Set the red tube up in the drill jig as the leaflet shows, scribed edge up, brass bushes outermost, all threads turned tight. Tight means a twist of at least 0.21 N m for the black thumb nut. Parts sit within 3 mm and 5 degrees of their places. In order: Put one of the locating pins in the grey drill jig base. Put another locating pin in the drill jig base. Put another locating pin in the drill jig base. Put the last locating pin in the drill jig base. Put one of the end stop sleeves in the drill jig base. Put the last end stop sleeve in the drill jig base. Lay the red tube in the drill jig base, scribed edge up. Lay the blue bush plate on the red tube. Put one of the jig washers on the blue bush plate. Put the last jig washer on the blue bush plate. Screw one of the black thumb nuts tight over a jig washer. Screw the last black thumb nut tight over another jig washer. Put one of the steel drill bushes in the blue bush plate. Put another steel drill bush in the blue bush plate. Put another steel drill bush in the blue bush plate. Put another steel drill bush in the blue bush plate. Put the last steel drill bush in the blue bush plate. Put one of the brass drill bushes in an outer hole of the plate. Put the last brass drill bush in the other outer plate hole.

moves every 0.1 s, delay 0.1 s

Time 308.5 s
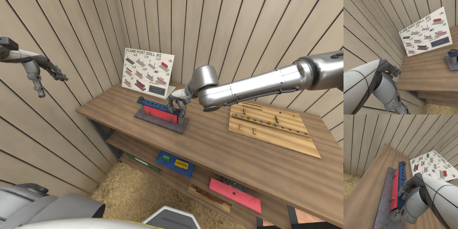C544 R509598354501600500429501571035t515526634i526577635m507577635r489544571e608521306 L386558353500600500511500401104t509510633i525388635m506387635r489387631e351564271

R521499518t500498500
R520500520
R508501514m498492498
R495501506i499497500m499493498
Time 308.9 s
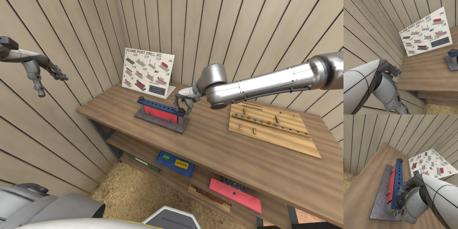C544 R516598361501600500429501570040t514524634i527581636m507579636r489544571e609520304 L386558353500600500511500401104t509510633i525388635m506387635r489387631e351563271

R491500501i499496500m500498500
R495499499m501501500
hold
Rm500501500
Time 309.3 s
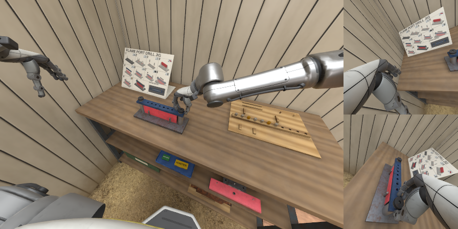C544 R513598362501600499429501571036t514524634i525577636m507576635r489544571e606520306 L386558353500600500511500401104t509510633i525388635m506387635r489387631e350563271

Ri500498500m500499500
R501499499t501504501i500495500m500496501
R500499500500501500500t501504500i500495500
Rt501505500i500495500m500495500
